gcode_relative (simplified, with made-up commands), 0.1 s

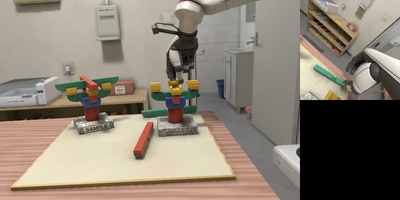R 515 -194 127, 0 1 -100, 13 -99 -1, 32, tips 22 40 177, 34 93 178, 9 93 178, -14 57 94, -31 55 85. Base. Camera 611 768 324, 1 -97 -25, -100 1 -6

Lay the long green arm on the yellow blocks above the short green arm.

G91 G1 X-0.2 Y-0.1 Z-13.6 A0.0 B0.2 C0.1 S32.0
